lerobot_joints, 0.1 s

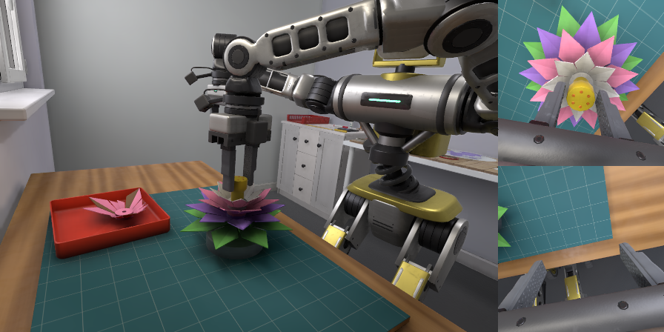R joints 118 67 -104 117 -74 96 -123, 371 -282 943, 0 0 -100, -12 -99 0, 97. L joints 115 -5 -119 66 -54 75 160, 480 -56 896, 0 0 -100, -98 -18 0, 41. Torso joints 300. Base. Camera 768 326 1057, -61 -75 -26, -79 61 7
{"right_j1.pos": 118.4, "right_j2.pos": 66.7, "right_j3.pos": -103.5, "right_j4.pos": 117.0, "right_j5.pos": -74.5, "right_j6.pos": 96.3, "right_j7.pos": -123.3, "right_grip.pos": 88, "left_j1.pos": 114.7, "left_j2.pos": -5.1, "left_j3.pos": -119.1, "left_j4.pos": 65.8, "left_j5.pos": -53.7, "left_j6.pos": 74.6, "left_j7.pos": 159.7, "left_grip.pos": 37, "t1.pos": 300.4, "forward.pos": 0.0, "left.pos": 0.0, "turn_left.pos": 0.0}

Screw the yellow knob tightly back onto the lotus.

{"right_j1.pos": 118.4, "right_j2.pos": 66.7, "right_j3.pos": -103.5, "right_j4.pos": 117.0, "right_j5.pos": -74.5, "right_j6.pos": 96.3, "right_j7.pos": -123.3, "right_grip.pos": 88, "left_j1.pos": 114.7, "left_j2.pos": -5.1, "left_j3.pos": -119.1, "left_j4.pos": 65.8, "left_j5.pos": -53.7, "left_j6.pos": 74.6, "left_j7.pos": 159.9, "left_grip.pos": 37, "t1.pos": 300.4, "forward.pos": -0.1, "left.pos": 0.0, "turn_left.pos": 0.0}
